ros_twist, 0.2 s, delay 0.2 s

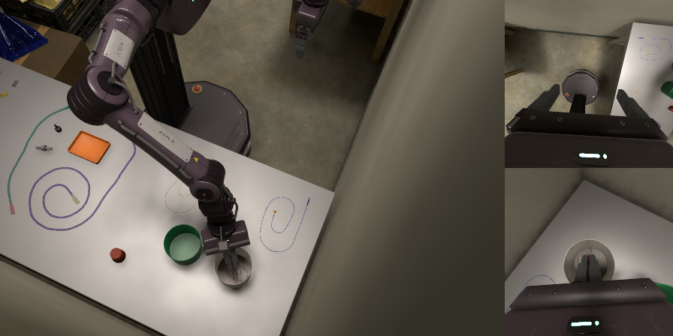R 508 -613 81, 37 -42 -83, -78 -62 -3, 3. L 474 -75 371, 0 0 -100, 0 -100 0, 110. Camera 647 -817 1208, -17 39 -91, 91 41 1

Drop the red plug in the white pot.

right_twist: {linear: {x: -0.001, y: 0.000, z: -0.004}, angular: {x: 0.00, y: 0.00, z: 0.00}}
right_gripper: {position: 0.000}
left_twist: {linear: {x: 0.000, y: 0.000, z: 0.000}, angular: {x: 0.00, y: 0.00, z: 0.00}}
left_gripper: {position: 0.110}
